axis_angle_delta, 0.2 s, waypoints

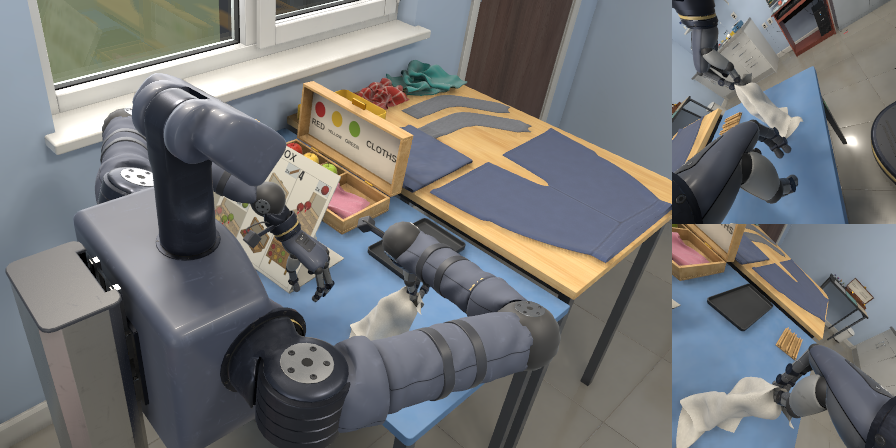R 553 18 158, 0 0 -100, 99 14 0, 0, tips 14 35 125, 24 48 125, 6 49 126, -10 43 56, -22 42 51. L 415 204 93, 0 0 -100, -47 88 0, 32, tips 15 -23 124, 24 -71 126, 7 -71 126, -10 -40 66, -21 -39 60. Base. Camera -243 -606 1061, 53 60 -60, 78 -63 7

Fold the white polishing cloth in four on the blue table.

right position: 2.6 -1.1 -2.2; rotation: 0.51 -0.79 -0.34 0.1; thumb: 0.5 3.6 -1.8; index: -0.6 -1.7 -0.9; middle: -0.2 -1.7 -1.1; ring: 0.0 0.0 0.0; little: 0.0 0.0 0.0
left position: 0.0 0.0 0.0; rotation: -0.01 -0.12 -0.99 0.9; gripper: 3.3; thumb: 0.0 0.0 0.0; index: 0.0 0.0 0.0; middle: 0.0 0.0 0.0; ring: 0.0 0.0 0.0; little: 0.0 0.0 0.0
base: 0.0 0.0 0.0
